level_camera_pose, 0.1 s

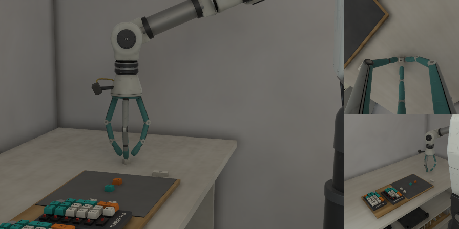R -114 369 1355, -1 100 0, -2 0 100, 26, tips 0 -19 200, 17 10 200, -16 10 200. Base. Camera 399, 0 20 98, 100 -1 0
R472592589499600500498500600026t500500500i500500500m500500500 B500500500

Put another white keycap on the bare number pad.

R472593589499600500498500600026
